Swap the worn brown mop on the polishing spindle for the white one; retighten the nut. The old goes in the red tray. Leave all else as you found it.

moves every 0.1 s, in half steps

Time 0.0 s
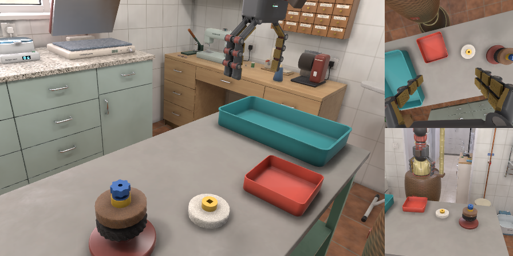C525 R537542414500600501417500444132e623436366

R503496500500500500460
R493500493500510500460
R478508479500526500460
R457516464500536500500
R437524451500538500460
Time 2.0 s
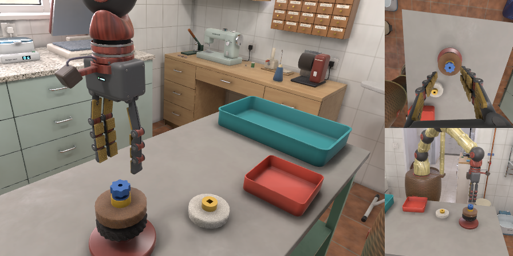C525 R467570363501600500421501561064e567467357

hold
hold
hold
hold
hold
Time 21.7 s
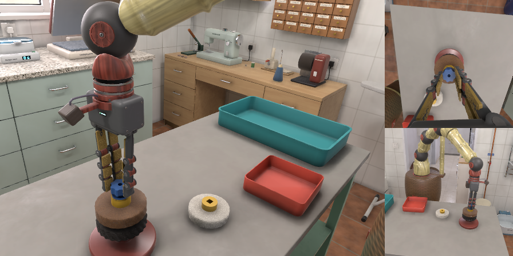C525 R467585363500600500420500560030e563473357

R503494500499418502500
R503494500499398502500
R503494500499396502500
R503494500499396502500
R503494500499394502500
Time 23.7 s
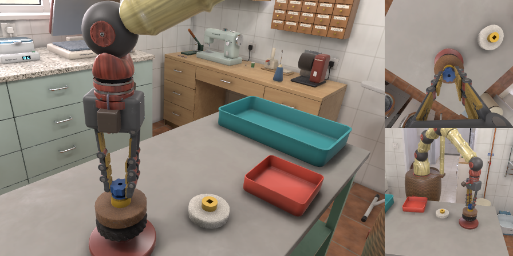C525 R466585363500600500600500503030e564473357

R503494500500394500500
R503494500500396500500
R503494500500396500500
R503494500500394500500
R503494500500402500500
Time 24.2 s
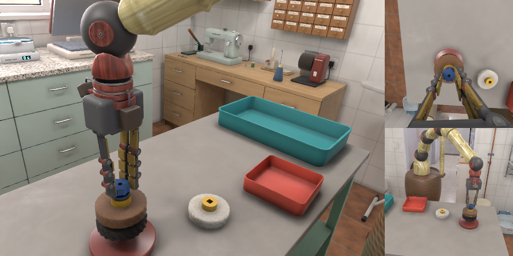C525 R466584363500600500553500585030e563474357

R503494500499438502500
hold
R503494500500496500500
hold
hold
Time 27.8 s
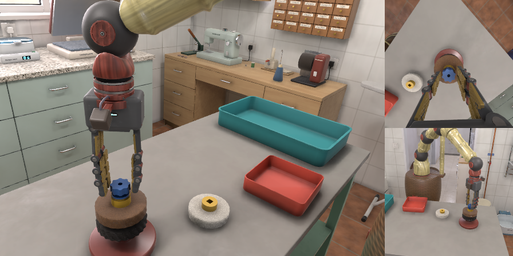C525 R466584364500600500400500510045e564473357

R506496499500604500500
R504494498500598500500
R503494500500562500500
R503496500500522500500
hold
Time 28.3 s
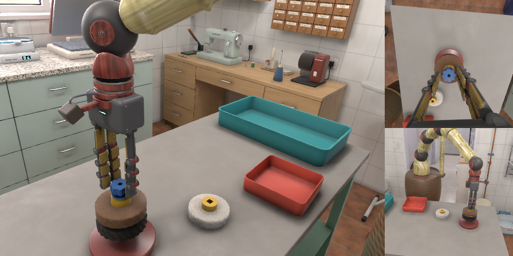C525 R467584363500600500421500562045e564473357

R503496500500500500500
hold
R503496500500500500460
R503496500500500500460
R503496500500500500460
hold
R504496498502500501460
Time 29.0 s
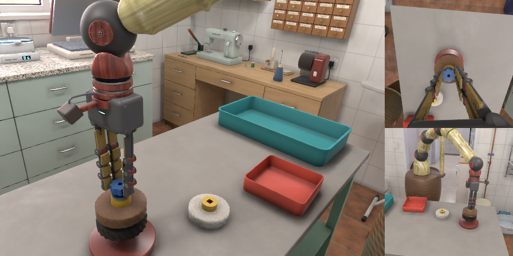C525 R467584363501600500422500562031e563474357

hold
R503496500499500502500
hold
R503496500500492500500
R503496500500456500500
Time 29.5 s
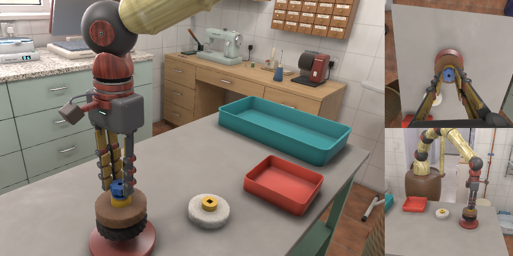C525 R467584363500600500418500557030e564473357

R503496500499418502500
R503496500499398502500
R503496500499394502500
R503496500499396502500
R503496500499396502500
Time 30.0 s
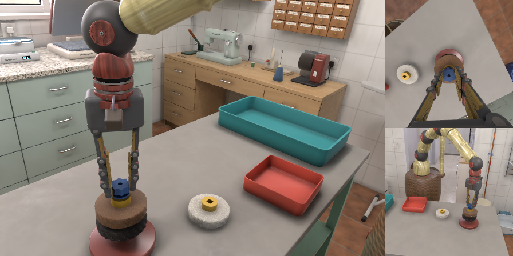C525 R467584363500600500405500468030e564473357

R503496500499394502500
R503496500499394502500
R503496500497396500500
R503496500497396500500
R503496500497394500500
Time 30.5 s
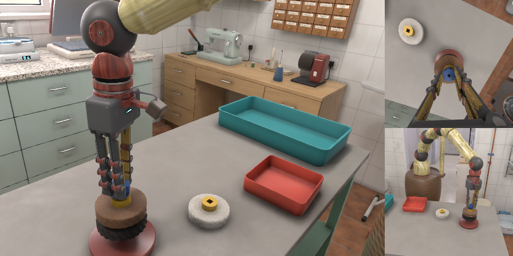C525 R466584363500600500474501403030e564473357

R503496500499394502500
R503496500497396500500
R503496500497396500500
R504494498497394500500
R504494498497394500500
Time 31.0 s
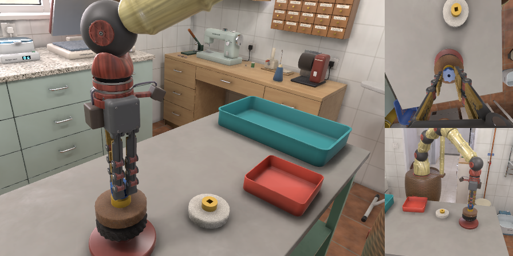C525 R466584363500600501566500425030e564473357

R504494498497394500500
R504494498497394500500
R503494500498396499500
R503494500498396499500
R503494500498394499500
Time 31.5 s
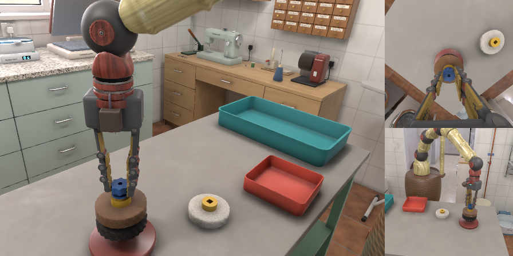C525 R466584363500600500599500512031e564473357

R503494500498394499500
R504494501500396500500
R504494501500396500500
R504494501499394502500
R504494501499402502500
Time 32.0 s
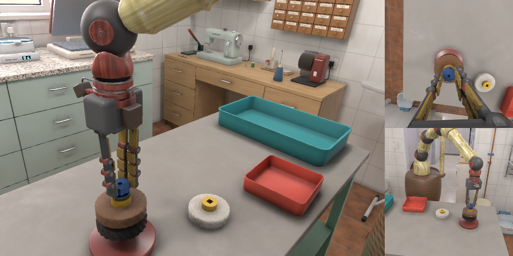C525 R466584363500600500545500589031e564473357

R503494500500438500500
hold
R503496500499496502500
hold
hold
R503496500500500500514
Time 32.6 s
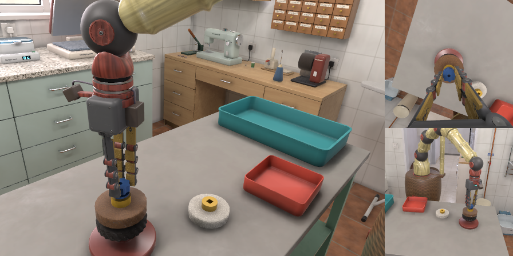C525 R467584363500600500528499596031e564473357

hold
hold
hold
hold
R506496499
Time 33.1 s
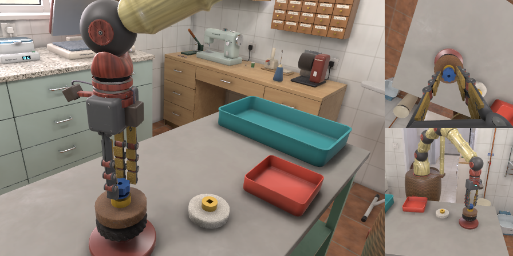C525 R466584363500600500528499596045e564473357

R506496499500508500500
R504496498500544500500
R503496500500582500500
R503496500500600500500
R503496500500604500500
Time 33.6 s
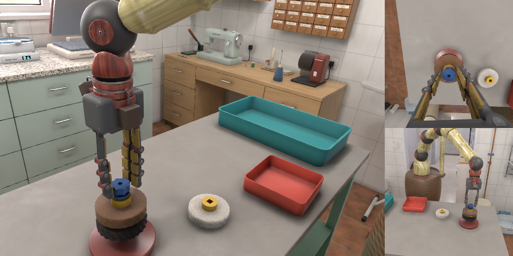C525 R466584363500600500571500570045e564473357

R504496501500606500500
R504496501503606500500
R503494500503604500500
R501494498500604500500
R503496500500606500500
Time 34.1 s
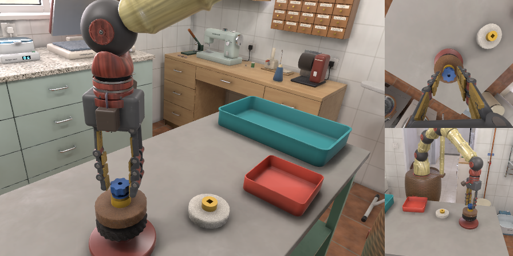C525 R466584363500600500598500480045e564473357

R504496501500606500500
R506496499501604498500
R503496500501604498500
R503496500500604500500
R503496500500606500500
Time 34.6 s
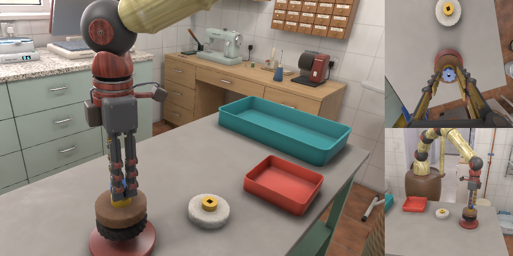C525 R466584363500600500538500408045e564473357

R504496501500606500500
R503496500501604498500
R503496500501604498500
R503496500502604501500
R504496498502606501500
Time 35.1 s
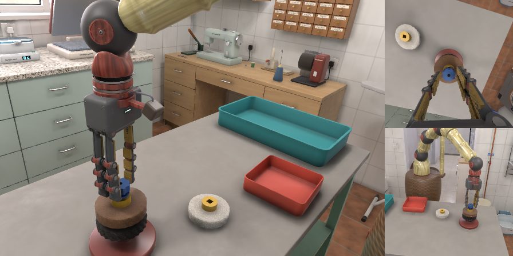C525 R466584364500600500444500417045e564473357

R506494499500606500500
R504496498500604500500
R503496500500604500500
R503496500501604498500
R504496501501606498500
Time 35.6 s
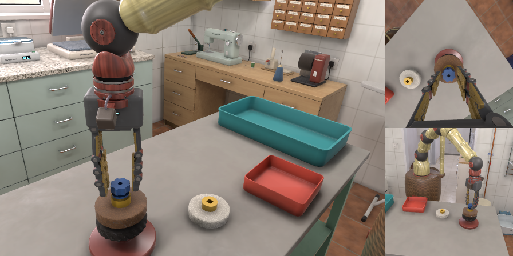C525 R466584363500600500400500500045e564473357

R504496498500606500500
R504496498500598500500
R503494500500560500500
R503496500502522501500
hold
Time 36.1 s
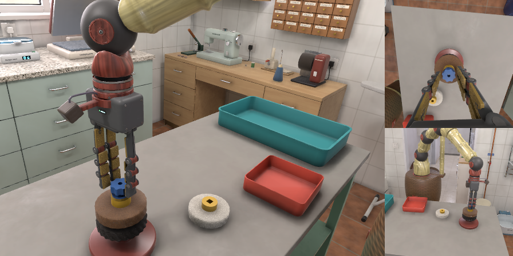C525 R466584363500600500422500562045e564473357

hold
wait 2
R504496501
R504494501
hold
hold
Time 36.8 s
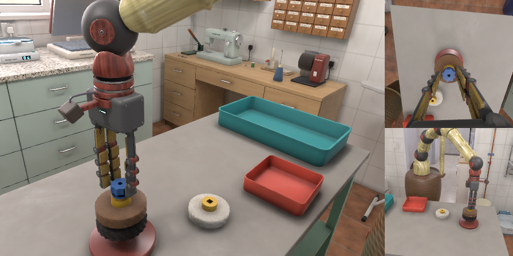C525 R467584363500600501421500562045e564473357

hold
R503496500500500500460
R503496500500500500460
R503496500500500500460
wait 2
R504496498499500502460
hold
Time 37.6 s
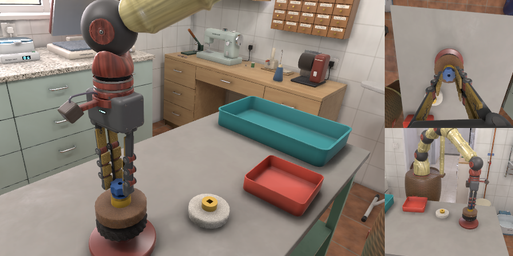C525 R467584363500600500421500562031e564473357

R503496500500500500500
hold
hold
R503496500500476500500
R503496500500436500500
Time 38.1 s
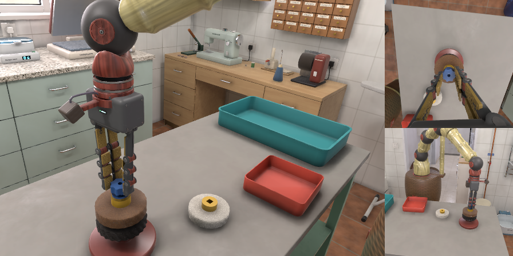C525 R467584363500600500417500556031e564473357

R503496500499406502500
R503496500499396502500
R503496500499394502500
R503496500499394502500
R503496500499396502500
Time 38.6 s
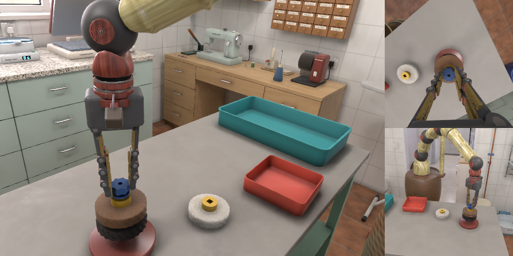C525 R466584364500600501406500467031e564473357

R506496499497396500500
R506496499497394500500
R506496499497394500500
R506496499497396500500
R506496499497396500500
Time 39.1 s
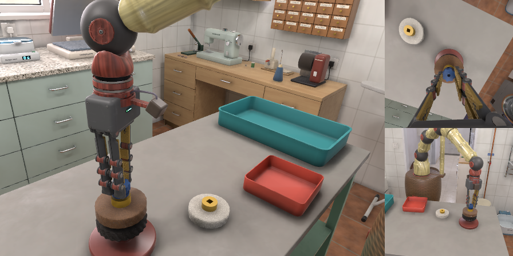C525 R466584363500600501474501403031e564473357

R504496501497394500500
R504496501497394500500
R504496501497396500500
R504496501498396499500
R504496501498394499500
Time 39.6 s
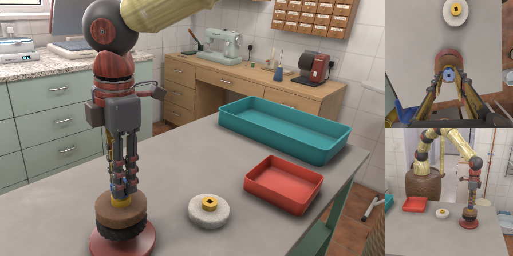C525 R466584363499600501566501424031e564473357

R504496501498394499500
R504496501498394499500
R504496501498396499500
R504494501498396499500
R504494501500394500500
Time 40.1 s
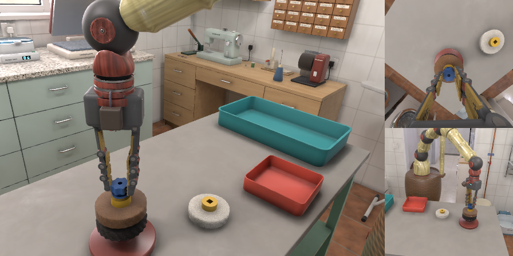C525 R466584363500600499599500512031e564473357

R504492501500394500500
R504490501500394500500
R504488501502394501500
R503488500500396503500
R504492498500420500500
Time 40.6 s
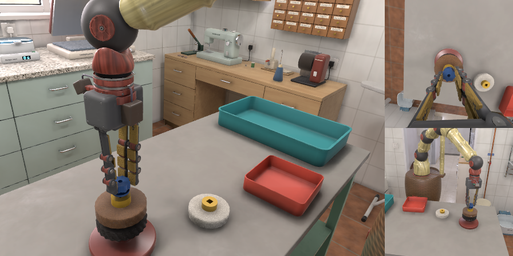C525 R467582364500600500545500589031e565472357

R503496500500460500500
R503498500
hold
R504494498500500500500
hold
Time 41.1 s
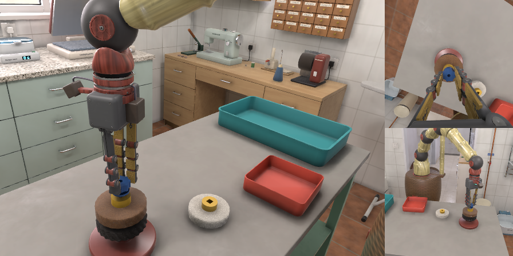C525 R467582363500600500528500596031e564473357

hold
R503482500500502500500
R505466503500504500500
R509460519500512500500
R513472536500518500500
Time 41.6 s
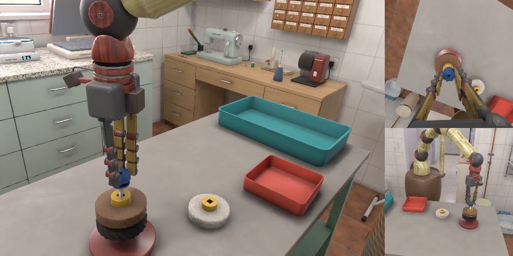C525 R467577365500600500532500595031e566470357

R519492560500520500500
R524510581500522500500
R529524591500522500500
R529532594502520501500
R527550583502520501500
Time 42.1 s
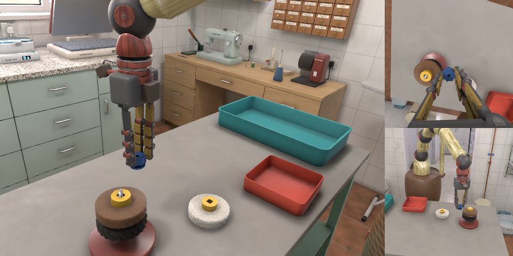C525 R473581386500600500550500587031e568470367

R521570567502522501500
R516588546501522498500
R512594531503520500500
R508592516502520501500
R507580507502520501500
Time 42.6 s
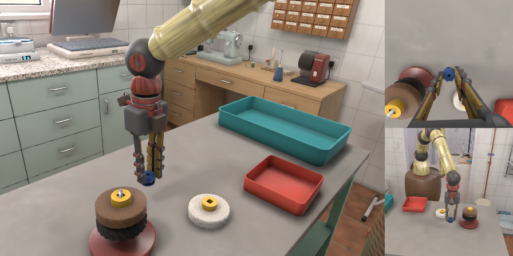C525 R476605398501600500566500575031e563480374

R506558502502516501500
R504540501502510501500
R501522498
R504514498
R503504500499500502500
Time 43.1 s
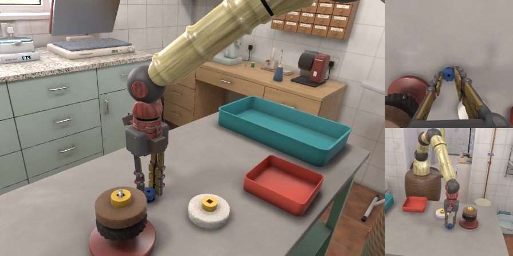C525 R476616399501600501572499569031e560486375

R503498500
hold
hold
R503498500500500500540
R503498500500500500540
R503498500500500500540
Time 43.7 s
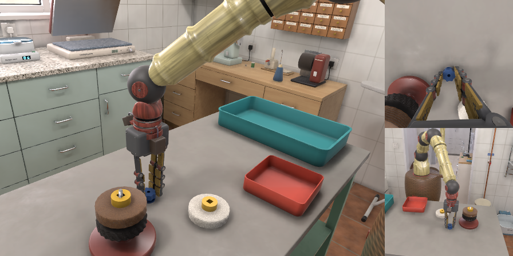C525 R476616399500600500572500569031e560486376

R503498500500500500540
R503498500500500500540e489504502
R503496500500500500540
R503494500500500500537
hold
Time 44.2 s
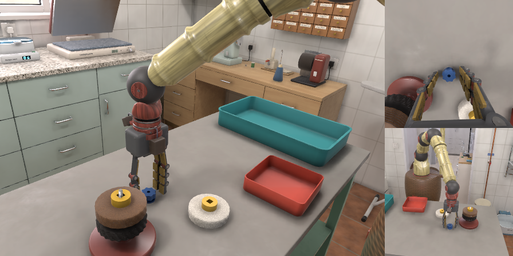C525 R476616399501600500572499569064e559486376

hold
hold
hold
hold
R504486498
R504470498502504501500
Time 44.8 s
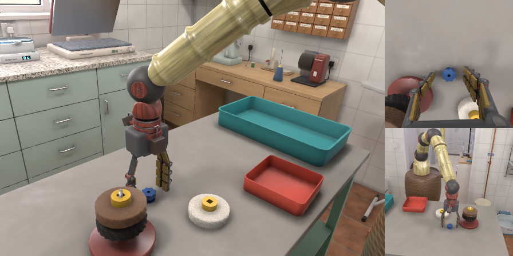C525 R476616398501600500572499569080e559486376

R503446500500508503500
R502424497500510500500
R500406493500510500500
R498400486500510500500
R497400476498510499500
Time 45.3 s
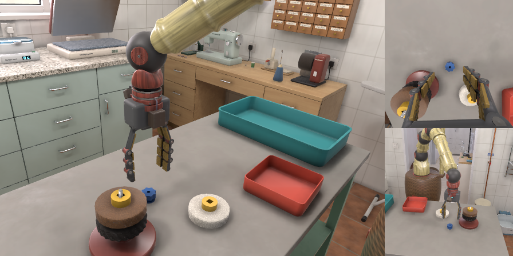C525 R476596397500600500578500563080e566475373

R494406464498510499500
R487420449500512500500
R484444432501512498500
R480466417500510500500
R479488409500510500500
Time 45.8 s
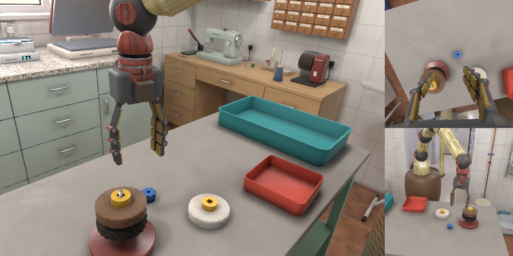C525 R472579382500600500584500554080e568469365

R479504412500510500500
R481510423498510499500
R489512443497510500500
R496514468499512502500
R502512487
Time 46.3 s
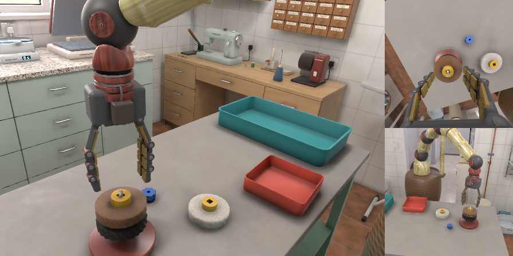C525 R467582364500600500589499545080e564472357

R503504495500504500500
hold
hold
hold
R501514498499500502460
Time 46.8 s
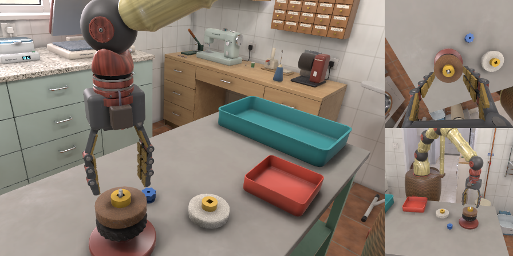C525 R467583363501600500590499544080e564473357

R501530498499500502460
R503536500500500500460
R501526498
R503512500
R504500498500500500460
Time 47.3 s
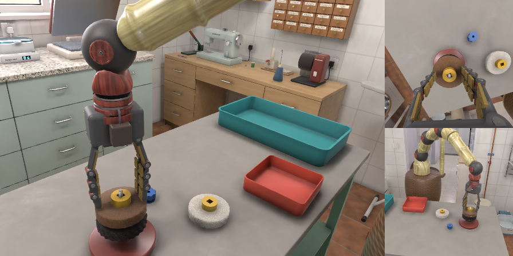C525 R466591363500600500590500544067e562476357

R504494501500500500460
R503496500500500500460
R503498500500500500460
R503496500500500500460
R503496500
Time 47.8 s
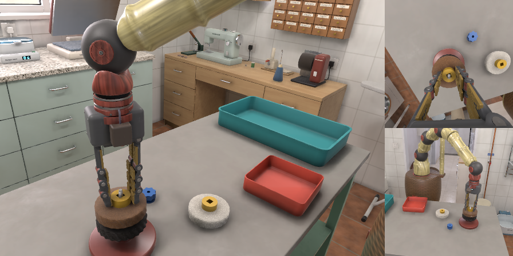C525 R466591363501600500590499544037e561476357

hold
hold
R503482500
R503464500
R503440500
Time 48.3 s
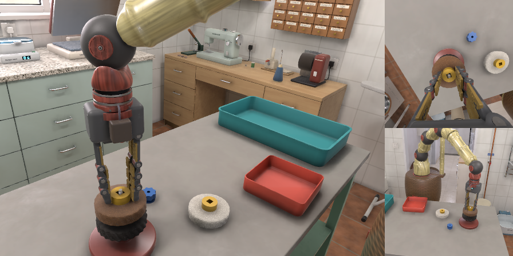C525 R466588363501600500590499544036e562475357

R504428498
R509424501
R518434505
R539450518
R564468531500502500500
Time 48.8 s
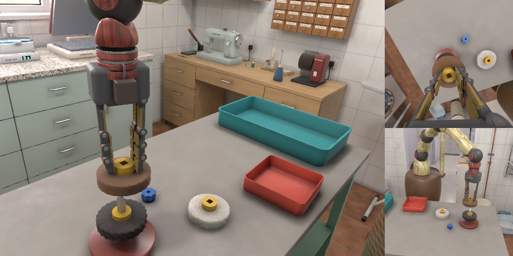C525 R470572365500600500590500544036e569466357

R585484543
R597496546500502500500
R601508547501502498500
R599514548501502498500
R597518547501502498500
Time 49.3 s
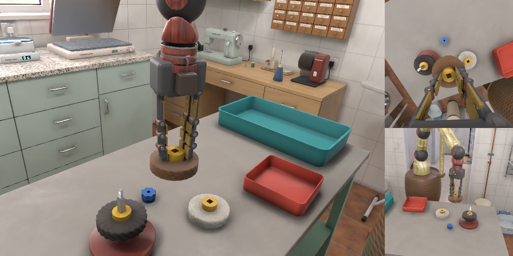C525 R495573377500600500591501542036e587454362

R597520547501502498500
R599520548501502498500
R599518548
R599518548501502498500
R600518546501504498500
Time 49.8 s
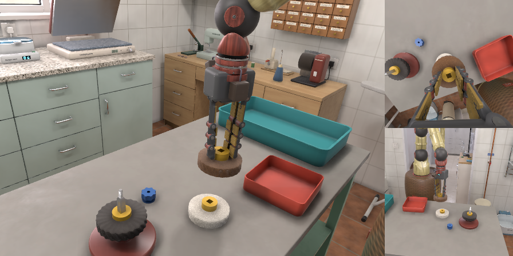C525 R521579390500600500592500540036e602447366

R597518547
R597518547
R599520548501502498500e532488518
R599522548
R596524548500502500500
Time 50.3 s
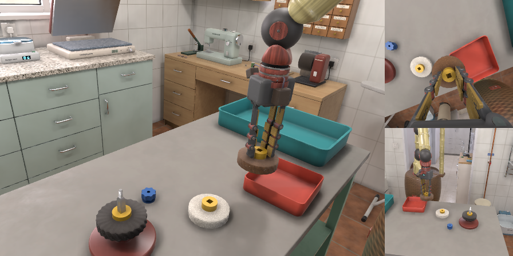C525 R547585403500600500592500538036e614443369

R595530545501502498500
R588530542501502498500
R575534536501502498500
R550534523501502498500
R526530511
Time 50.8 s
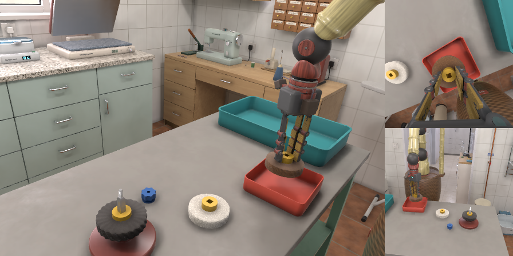C525 R567595413500600499593501537036e619444374

R509516504
hold
R503496500
hold
R504500501
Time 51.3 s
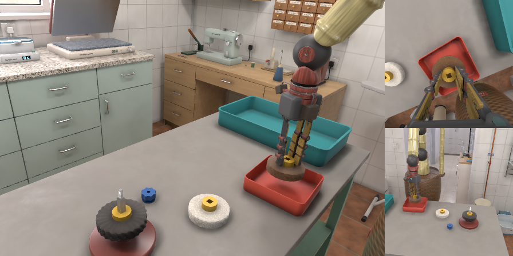C525 R568597413500600500593500537036e618445375

R503512500
R501528498
R500542500
R503548500
R504542501
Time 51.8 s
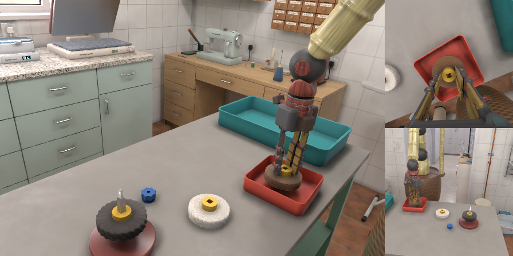C525 R568606414501600500593500537036e613449379

R506530499
R503516500
R503510500
hold
hold
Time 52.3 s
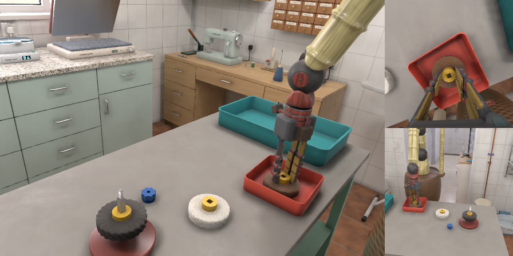C525 R568611414500600500593500537036e610452382

R503502500500500500540
R504502498500500500540
R504502498500500500540
R504500498500500500540
R503498500500500500537
